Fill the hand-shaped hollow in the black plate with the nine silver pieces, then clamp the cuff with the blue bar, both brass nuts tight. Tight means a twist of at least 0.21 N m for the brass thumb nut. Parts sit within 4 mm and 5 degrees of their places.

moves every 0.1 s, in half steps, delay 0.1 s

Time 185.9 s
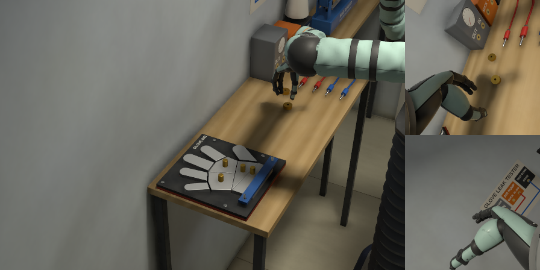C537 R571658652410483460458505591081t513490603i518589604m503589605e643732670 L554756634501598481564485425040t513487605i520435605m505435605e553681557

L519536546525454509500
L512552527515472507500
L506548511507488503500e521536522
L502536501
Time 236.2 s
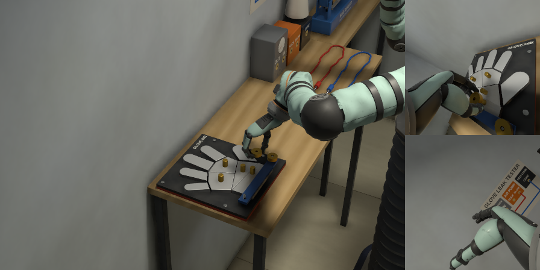C537 R571658652410483459458504591081t513490603i518589604m503589605e643731670 L526757564500600501589500546021t512477604i521445605m505443605e556687505

L471498399500472500500e523474449
L476504412499474502500
L482510433497480501500
L489518462
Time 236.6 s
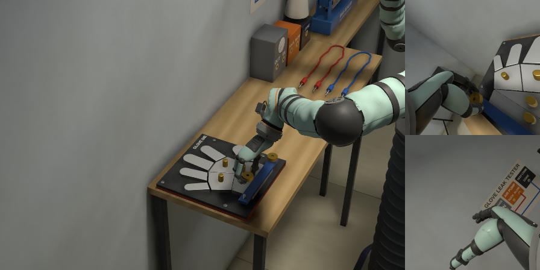C537 R570658652410483459458504591081t513490603i518589604m503589605e643731670 L520758542500600501577500564021t512477604i521445605m505443606e561681494

L498522486500496500500
L501514498
hold
hold
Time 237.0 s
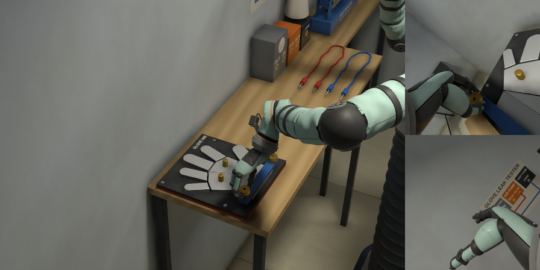C537 R570658652410484459458505591081t513490603i518589604m503589605e643732670 L518763537500600500573500568021t512477604i521445605m505443605e561683492

hold
Li498507498
hold
L505496504
Lt501488497i499505499m501507498
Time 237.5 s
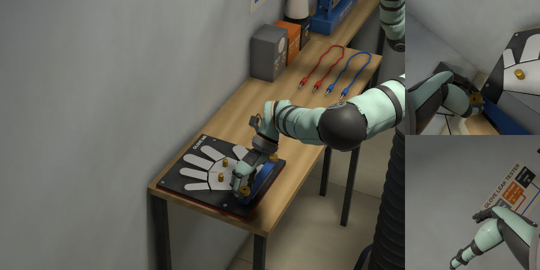C537 R570658652410483459458504591081t513490603i518589604m503589605e643732670 L518763537500600500573500568021t512477604i520445605m505443605e562683492

Lt500490498i500504499m501506498
hold
hold
Le503512499
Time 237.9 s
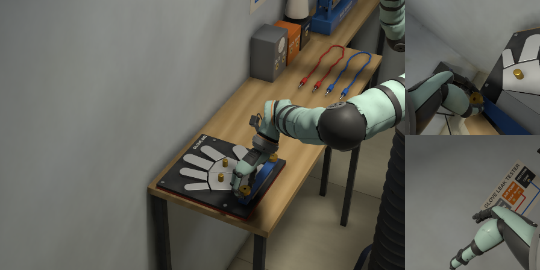C537 R570658652410483459458505591081t513490603i518589604m503589605e643732670 L518763537500600500573500568021t512478605i520445605m506443606e561683493

Le511534490
Le514546489
Le520554485
L502496501e519556491
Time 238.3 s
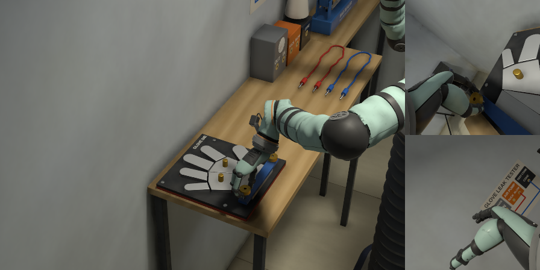C537 R570658652410484459458504591081t513490603i518589604m503589605e643732670 L518763537500600500573500568021t512478605i520445605m506443606e563689490

L502496501t502489497m499506498e523560493
Lt502488497i499505499e526566496
Lm499507498e529570500
Lt501487496i499506498m500507497e527562503
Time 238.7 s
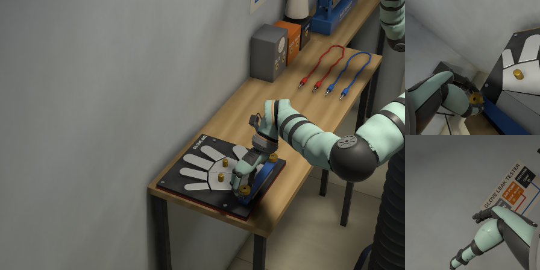C537 R570658652410483459458504591081t513490603i518589604m503589605e643731670 L518762537500600500573499568021t512478605i520445605m505443606e569702488

Lt501486496i499507498m500508497
hold
Lt501490497i499504499m500505498
hold
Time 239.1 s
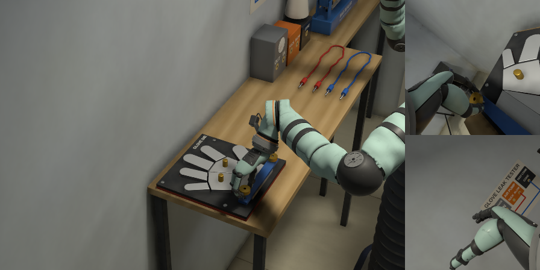C537 R570658652410483459458504591081t513490603i518589604m503589605e643731670 L518763537500600500573500568021t512478605i520445605m506444605e572709488

hold
L503496499
hold
L503498499
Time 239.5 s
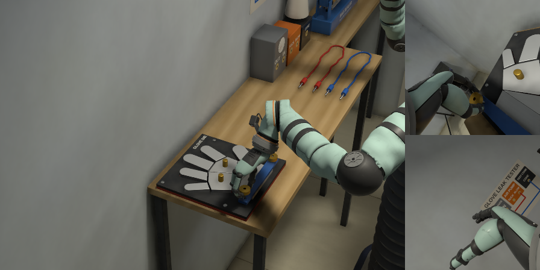C537 R570658652410484459458504591081t513490603i518589604m503589605e643731670 L518763537500600500573500568021t513478604i520445605m506443605e572709488

L502500501
L502502501
L502502501
L503504499
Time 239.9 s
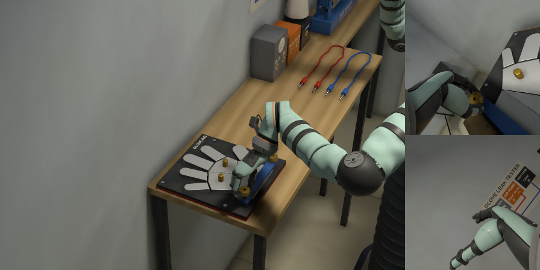C537 R570658652410483459458505591081t513490603i518589604m503589605e643731670 L518764537500600500573500568021t513478604i520445605m506443605e572709488

L503502499
hold
L504498502
hold
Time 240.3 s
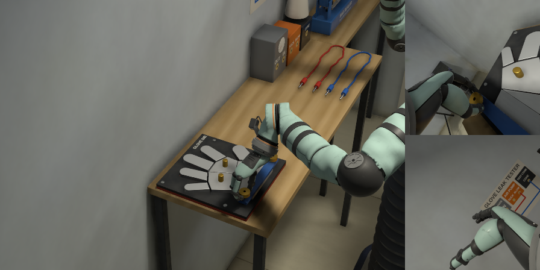C537 R570658652410483459458504591081t513490603i518589604m503589605e643731670 L518765537500600500573500568021t513478604i520445605m506443605e573710488

L502496501
hold
L502498501
L502502501
L504504502
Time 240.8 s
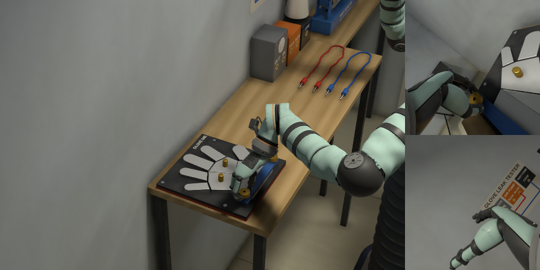C537 R570658652410483459458504591081t513490603i518589604m503589605e643731670 L518765537500600500573500568021t513478604i520445605m506443605e573710489

L504502502500508500500
L504498500500548500500
L504498500500590500500
L504498500500610500500
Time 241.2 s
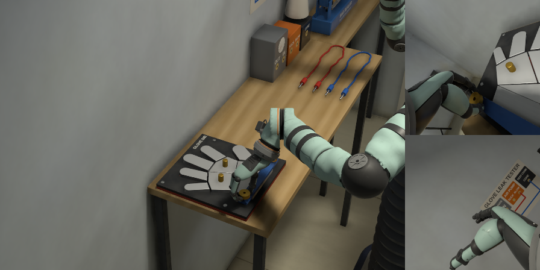C537 R570658652410483459458505591081t513490603i518589604m503589605e643731670 L518766537500600500588500548021t513478604i520445605m506444605e574709486

L504496500502616501500t499488497i499506498m500506498
L504498500502616501500t499487497
L504498500501610498500t499486497i499507498m499507498
L504498500503592499500e485430500
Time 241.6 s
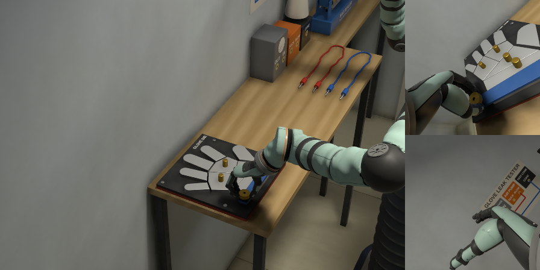C537 R571658652410483459458504591081t513490603i518589604m503589605e643731670 L518766537501600499594499465021t512477604i520445605m506443605e579694474

L503496499502572501500t501487497
L502496496502560501500
L500498496500560500500e492506507
L499498497500572500500e503552503
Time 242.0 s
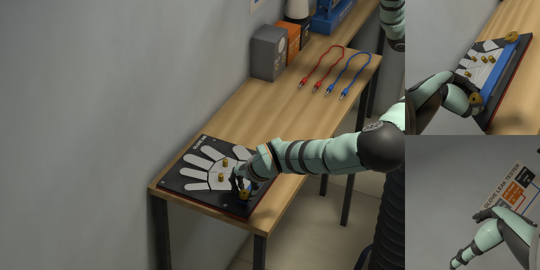C537 R570658652410483459458505591081t513490603i518589604m503589605e643731670 L518766537500600499562499422021t513477605i520445605m505443605e576682475

L501498498501586498500
L501498498503596499500
L501498498503608499500
L500498500501614498500t497487496
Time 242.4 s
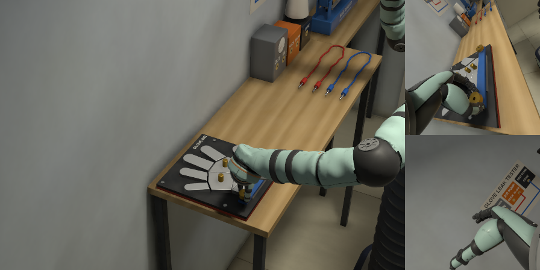C537 R571658652410483459458504591081t513490603i518589604m503589605e643732670 L518766537500600500501500400021t514477605i520444605m505443605e575694478

L500498500500616500500
L502498501500616500500
L501498503498616499500
L501498503497616501500
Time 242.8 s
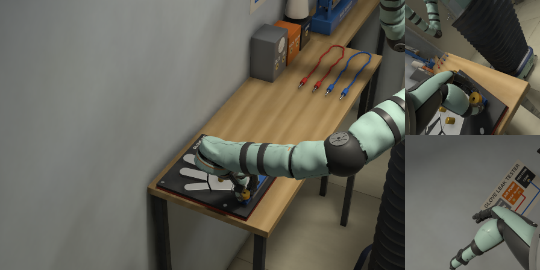C537 R570658652410484460458505591081t513490603i518589604m503589605e643732670 L518766536500600501424501435020t513477604i520445605m505443605e564702495

L501496503497616501500e466496585
L501496503497616501500
L501496503497616501500
L502496505497616501500e491496520
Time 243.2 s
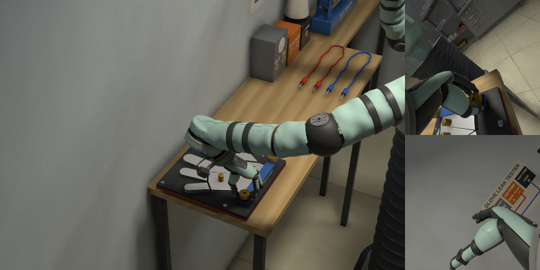C537 R570658652410483459458505591081t513490603i518589604m503589605e643731670 L518766536500600501401500517020t512477604i520445605m505443605e557702511

L503498503497616501500e496490500
L503496503498618499500e500492485
L503496503498616499500
L505498502500616500500
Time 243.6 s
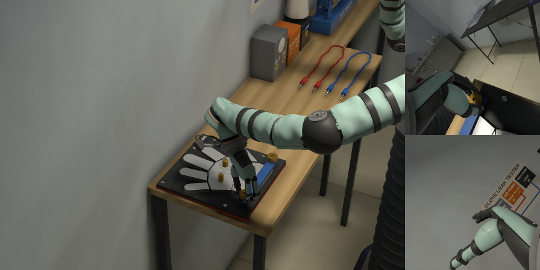C537 R570658652410484459458505591081t513490603i518589604m503589605e643731670 L517766537500600500450500586020t512477604i520445605m505443605e557700511

L505498502500616500500
L505496502499590502500
L504496500499542502500
hold
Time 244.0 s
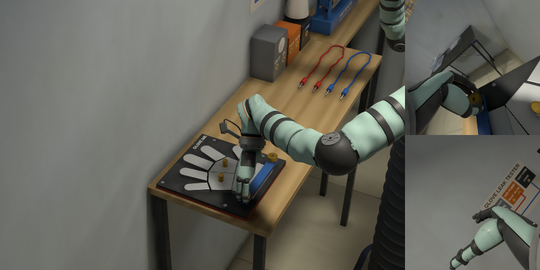C537 R571658652410483459458504591081t513490603i518589604m503589605e643732670 L517766537500600500519500598020t513477604i520445605m505443605e563707501

L504496500500502500500
L504496500
hold
Lt499493498i500503499m500504499
L504496500500498500500t500499500i500500501m500500501
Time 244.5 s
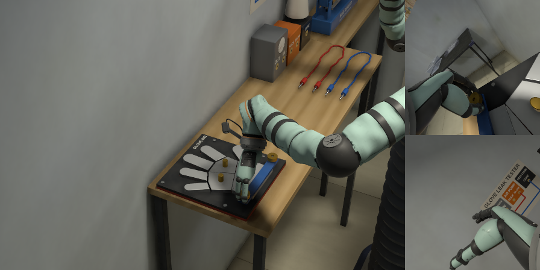C537 R570658652410484459458505591081t513490603i518589604m503589605e643732670 L517766537500600500521500598020t513478604i520445605m505444605e564707500

L504496500500494500500t500501500i500499500m500499500
L504494500499492502500t500501500i500498500m500498500
L504496500497468501500t499502499i500498499m500498499
L504496500500428500500t499502500i500497500m500497500
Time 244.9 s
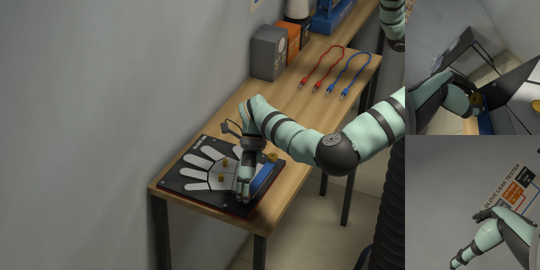C537 R571658652410483459458504591081t513490603i518589604m503589605e643732670 L518766537500600500514500599025t513480605i520443605m505442606e563707500

L502494501500402500500t499505500i500495500m500495500
L502494501500392500500i500495500
L502494501500392500500t500503500
L502494501500392500500m501499500
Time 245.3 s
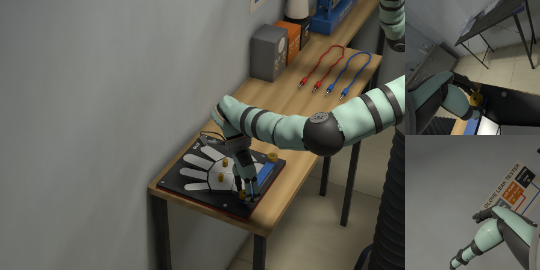C537 R570658652410484460458505591081t513490603i518589604m503589605e643732670 L518766537500600500444500583034t512484605i520438605m505437606e557701510

L502496501500392500500
L504496500500394500500
L504496500500394500500
L503496499502394501500
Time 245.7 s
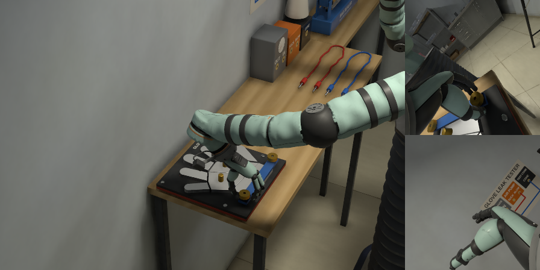C537 R570658652410483459458505591081t513490603i518589604m503589605e643732670 L518766537501600499401501515035t512485604i520437605m506437606e555698513

L503496499502394501500
L505496498502394501500
L504496500502392501500e540502417
L503496499502392501500
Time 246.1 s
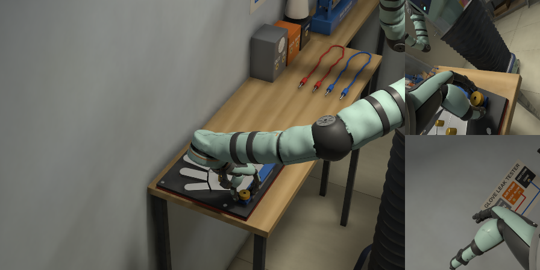C537 R570658652410483459458504591081t513490603i518589604m503589605e643732670 L518766537501600500422500438035t512485604i520437605m506437606e559697502

L503496499502394501500
L504496500501394503500
L504496500501394503500e543452434
L504496500501392503500
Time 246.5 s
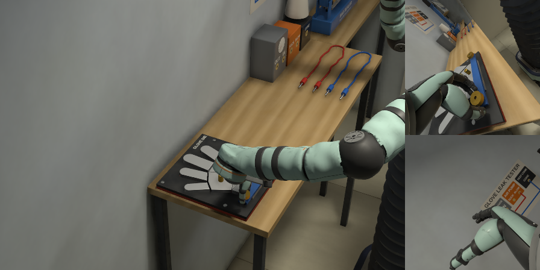C537 R571658652410483459458504591081t513490603i518589604m503589605e643731670 L517766537501600500492500400035t512485604i520437605m506437606e569694484

L506496501501418503500t500494500i500504501m500506500
L507494503503464503500
L505496502501496503500i500505500m500506500
L504498502500506500500t500496500i499507500m500506500
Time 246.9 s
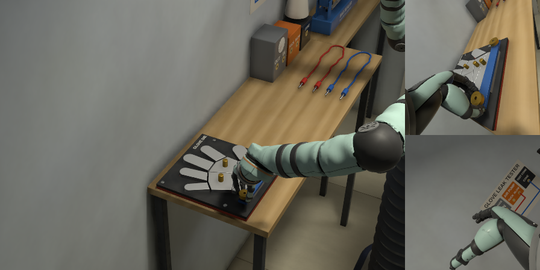C537 R571658652410483459458504591081t513490603i518589604m503589605e644731670 L518766537500600500539500408027t512480605i520441606m506442606e574684477

L504498502500512500500t500501500i500507500m500506500
L504496502500516500500t500499500i500501500m500502500
L504498500500536500500t501493498i499502498m500503498
L504498500500572500500t501487497i499504498m499504497
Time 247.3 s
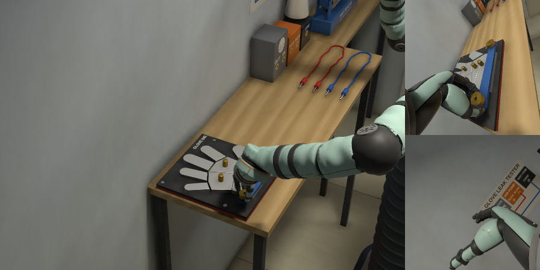C537 R570658652410483459458505591081t513490603i518589604m503589605e643731670 L518766537500600500529500404024t513481605i521444606m506444606e574685477

L504496500500598500500t501485496i499507498m499506497
L502496501500606500500t501487497e453542569
L504496502500604500500i499508498m500507498
L504496502499604502500
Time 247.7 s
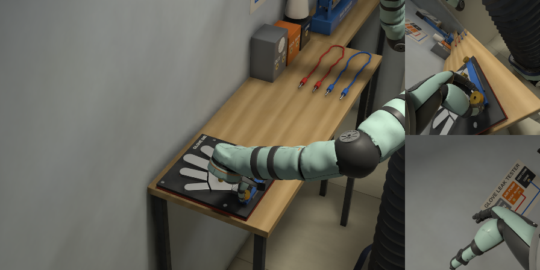C537 R570658652410484459458505591081t513490603i518589604m503589605e643731670 L518766537500600501458501409021t513477604i520443605m505444605e568695486

L504496502497606501500t500488497
L504496502497606501500
L502496501497606501500
L503496499496604500500
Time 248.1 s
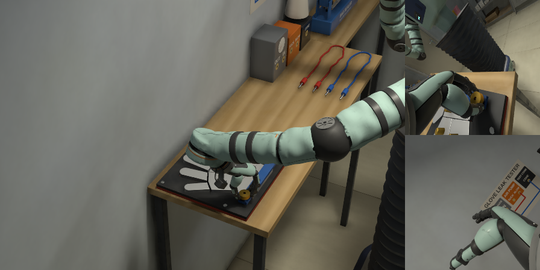C537 R570658652410484460458505591081t513490603i518589604m503589605e643731670 L518766537501600502406501466021t513478604i520444605m505445605e559700504

L503496499497606503500
L502496501497606501500
L503496499497604501500
L502496501499604502500e500494496
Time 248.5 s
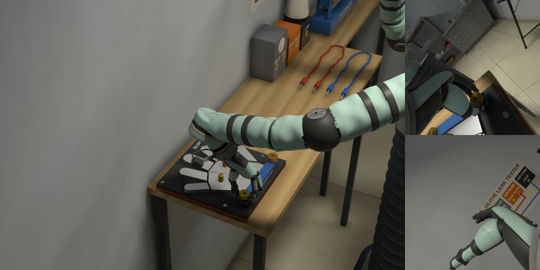C537 R571658652410483459458505591081t513490603i518589604m503589605e643731670 L518766537501600501410501544021t513478604i520444605m505445605e556701513

L502496501499604502500
L503496499499604502500
L503496499500602500500
L502496501500602500500
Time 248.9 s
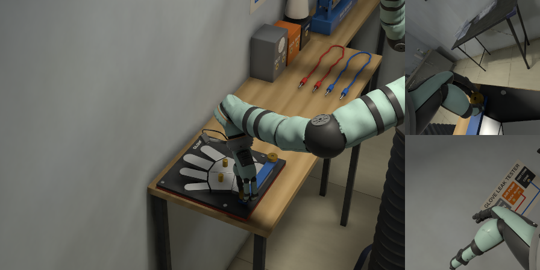C537 R571658652410483459458505591081t513490603i518589604m503589605e643731670 L518766537500600500469500595021t513478604i520444605m505445605e558701509

L502496501499580502500
L503496499499538502500
L502496501
hold
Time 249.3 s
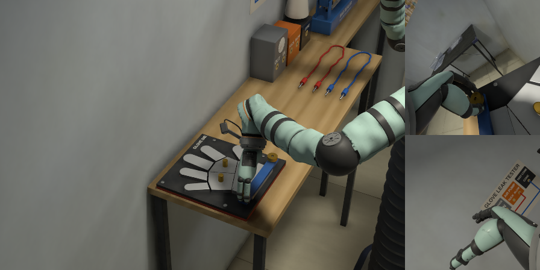C537 R571658652410483459458504591081t513490603i518589604m503589605e643731670 L518766537500600500515500599021t513478604i520445605m505445605e563707501

Lt499487496
Lt500494499i499503500m500503499
Lt501500500i500501500m500501500
L502496501500496500500t501501500i500499500m500499500
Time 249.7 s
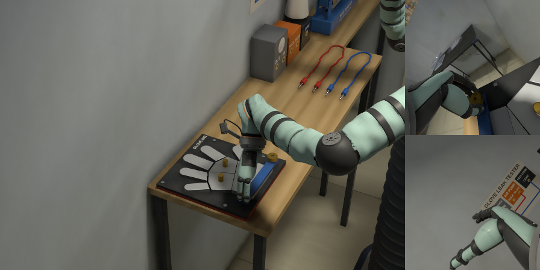C537 R570658652410483459458504591081t513490603i518589604m503589605e643731670 L518766537500600500514500599022t512479604i520444606m505445606e563707501

L502498501500492500500t500501500i500498500m500498500
L502498501500468500500t500502500i500497500m500498500
L502498501500428500500t500502500i500497500m500497500
L502496501500400500500t500506500i500495500m500494500
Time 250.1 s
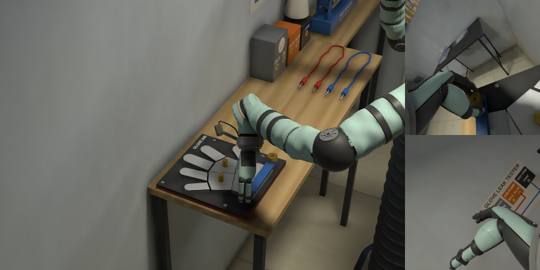C537 R571658652410483459458504591081t513490603i518589604m503589605e643731670 L518767537500600500495500600026t513481605i520442606m505442606e562706503

L502494501500392500500t500504500
L503494499500392500500t500502500
L504494500500394500500
L504494500500394500500
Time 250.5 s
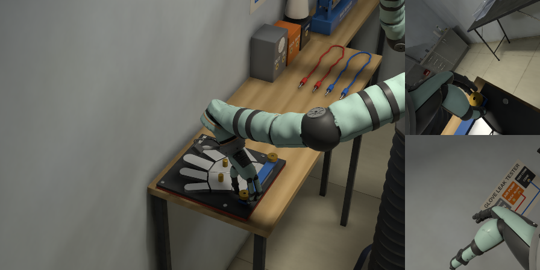C537 R570658652410484459458505591081t513490603i518589604m503589605e643731670 L518767537500600500424501565035t512485605i520437606m505437606e556700512

L503496499500394500500m501500500
L502496501500394500500
L503496499502392501500
L503496499502392501500
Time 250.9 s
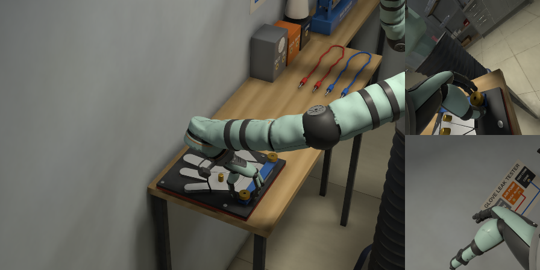C537 R570658652410483459458505591081t513490603i518589604m503589605e643731670 L518766537501600500401501489035t513485605i520437606m506437606e556698512

L504496500502394501500
L504496500502394501500e541500415
L503496499500394500500
L503496499501394503500
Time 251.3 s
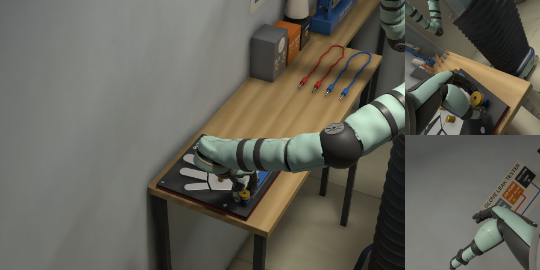C537 R570658652410483459458504591081t513490603i518589604m503589605e643731670 L518766537501600500441500419035t513485605i520437606m506437606e562698496

L504496500501392503500
L506496501501394503500
L504498500501394503500e529438456
L506496501501418503500t500495500i500506500m500506500
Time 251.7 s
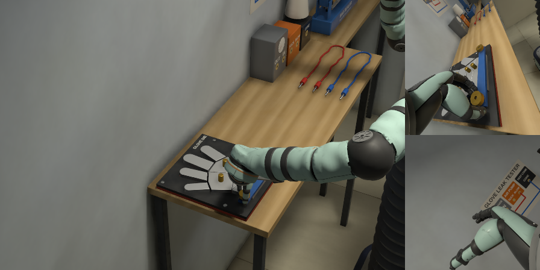C537 R571658652410483459458504591081t513490603i518589604m503589605e644731670 L517767536501600499519499402035t513484605i520437606m506437606e573691480

L507494503503464503500
Lt500495500i500506500m500506500
L504498502500506500500t500495500i500506500m500506500
L504496500500512500500t500500499i500506500m500506500
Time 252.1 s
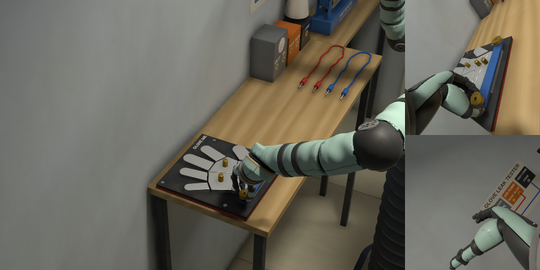C537 R570658652410483459458505591081t513490603i518589604m503589605e643732670 L518766537500600500544500410025t513480605i520443606m506443606e574683477

L504496500500516500500t500499499i500502499m500502499
L503498499500538500500t500494499i499504499m500503498
L504498500500572500500t501488498i498506498m499505497
L504496500500596500500t501485497i498509498m499507497
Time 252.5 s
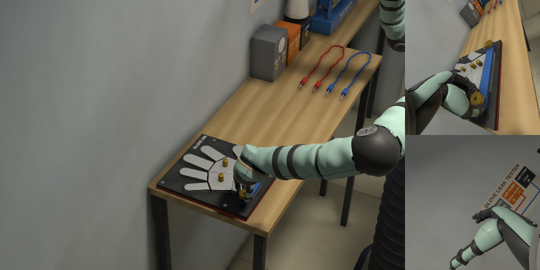C537 R570658652410483459458505591081t513490603i518589604m503589605e643731670 L518766537500600500522500402022t513479604i521444606m506445606e574686477

L502496501500604500500t501487497i499509497
L504496502500606500500
L504496502499606502500e448524586
L502496501497604501500
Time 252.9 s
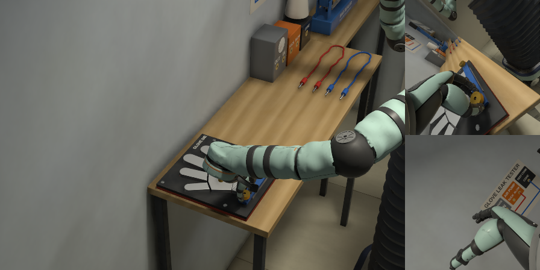C537 R570658652410484460458505591081t513490603i518589604m503589605e643731670 L518766537500600502446502416020t513478604i521445605m505445605e567697489

L503496499497604501500
L504496500497606501500
L503496499496606500500
L503496499495604502500
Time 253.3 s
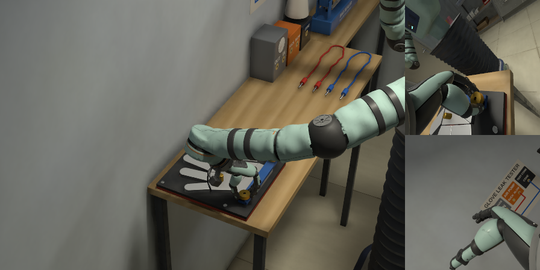C537 R570658652410484460458505591081t513490603i518589604m503589605e643731670 L518766537501600502402501479020t513478604i521445605m505446605e558700507

L503496499497604503500
L503496499497606501500
L502496501497606501500e499500502
L500496500499604502500
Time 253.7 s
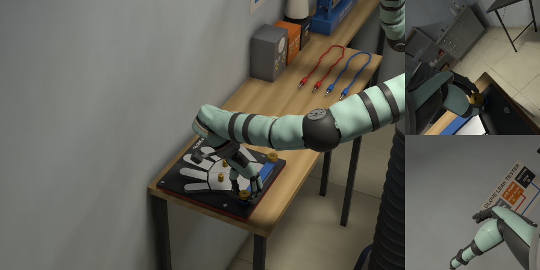C537 R571658652410483459458505591081t513490603i518589604m503589605e643731670 L518766537501600500417500556020t513478604i521445605m505445605e556701513

L503496499500602500500e511508476
L503496499500602500500
L502498501500604500500
L502496501499580502500
